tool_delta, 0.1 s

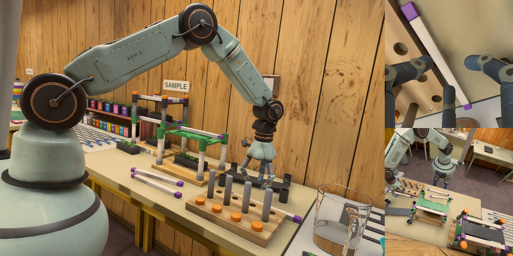R 249 322 769, 0 100 1, 100 1 -3, 45, tips 0 -30 146, 26 15 147, -26 16 147. Base. Camera 401, 1 19 98, 100 -8 0

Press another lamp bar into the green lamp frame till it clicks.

R479516523500500508501t500500500i500500500m500500500 B500500500
